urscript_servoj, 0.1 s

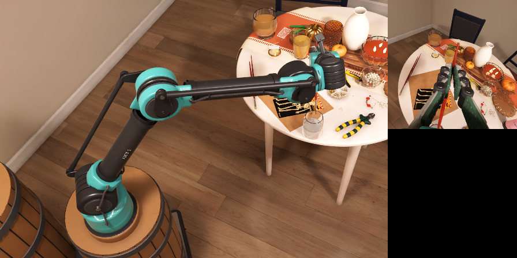R joints 0 39 105 61 76 97, 1034 171 329, 25 85 -46, 96 -28 0, 5. Camera 509 -806 1339, 4 62 -79, 96 -23 -13
servoj([0.0074, 0.6746, 1.8241, 1.0719, 1.3274, 1.6966])
rq_move(244)

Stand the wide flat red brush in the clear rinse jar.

servoj([0.0128, 0.6805, 1.8527, 1.0851, 1.3316, 1.6928])
rq_move(255)
